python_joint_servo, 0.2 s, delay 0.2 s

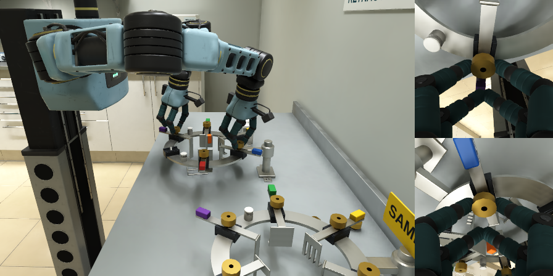R joints 101 36 -108 94 -68 76 6, 464 -113 132, -17 16 -97, -70 -72 0, 18, tips 19 -16 130, 19 18 131, -19 4 126, -19 -6 126. L joints 94 13 -98 114 -76 86 -16, 269 -7 132, -22 10 -97, -43 -90 0, 18, tips 19 16 130, 19 -18 130, -19 -4 126, -19 5 126. Torso joints 705. Base. Camera 408 -861 452, -3 92 -39, 100 3 0
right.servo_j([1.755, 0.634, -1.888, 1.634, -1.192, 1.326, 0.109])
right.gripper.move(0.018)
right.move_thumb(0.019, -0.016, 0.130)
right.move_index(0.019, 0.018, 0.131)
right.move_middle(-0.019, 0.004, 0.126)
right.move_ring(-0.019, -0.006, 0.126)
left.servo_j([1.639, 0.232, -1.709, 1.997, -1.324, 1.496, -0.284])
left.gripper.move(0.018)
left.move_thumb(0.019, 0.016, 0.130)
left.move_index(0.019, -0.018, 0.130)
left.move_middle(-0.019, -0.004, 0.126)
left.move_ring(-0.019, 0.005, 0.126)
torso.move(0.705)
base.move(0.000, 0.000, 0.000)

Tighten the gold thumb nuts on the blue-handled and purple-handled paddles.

right.servo_j([1.849, 0.708, -1.990, 1.791, -1.293, 1.084, 1.085])
right.gripper.move(0.003)
right.move_thumb(0.018, 0.012, 0.115)
right.move_index(0.020, -0.025, 0.101)
right.move_middle(-0.019, -0.023, 0.105)
right.move_ring(-0.019, 0.021, 0.106)
left.servo_j([1.672, 0.132, -1.725, 2.015, -1.467, 1.634, -1.240])
left.gripper.move(0.003)
left.move_thumb(0.018, -0.015, 0.112)
left.move_index(0.019, 0.027, 0.096)
left.move_middle(-0.019, 0.026, 0.101)
left.move_ring(-0.019, -0.025, 0.101)
